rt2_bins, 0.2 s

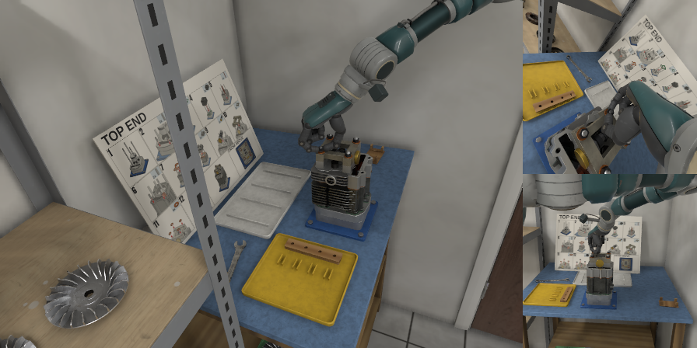R 537 -187 999, 3 2 -100, 87 49 4, 2, tips 18 34 106, 19 57 107, 6 45 63, -10 43 56, -22 42 51. Base. Camera 307 493 1443, 41 -72 -57, -90 -43 -10

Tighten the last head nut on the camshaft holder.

0 127 127 128 128 129 86 255 128 128 128 128 128 128 128 128 128 128 128 128 128 128 128 128 128 128
